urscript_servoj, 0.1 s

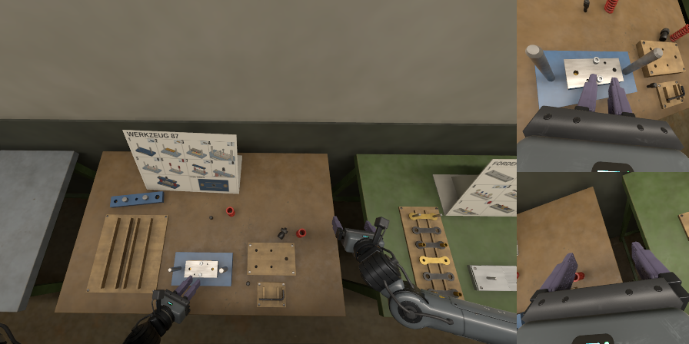R joints 9 73 -82 135 46 -58 -125, 311 -302 236, 62 -10 -78, -15 -99 0, 94. L joints 4 59 -113 104 59 -9 -126, 127 232 92, 62 -40 -68, -34 -91 23, 23. Torso joints 724. Base. Head 0 69. Camera 216 0 951, 36 0 -93, 0 -100 0
servoj([0.1495, 1.2689, -1.4304, 2.3485, 0.8111, -1.0136, -2.1895]) # right
rq_move(0) # right
servoj([0.0740, 1.0310, -1.9718, 1.8194, 1.0278, -0.1599, -2.2032]) # left
rq_move(193) # left
set_torso([0.724])
set_base([0.000, 0.000, 0.0000])
set_head([-0.0013, 1.2016])

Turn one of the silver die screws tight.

servoj([0.0656, 1.0615, -1.9198, 1.8784, 0.9456, -0.2313, -1.8728]) # left
set_base([0.000, 0.000, -0.0003])
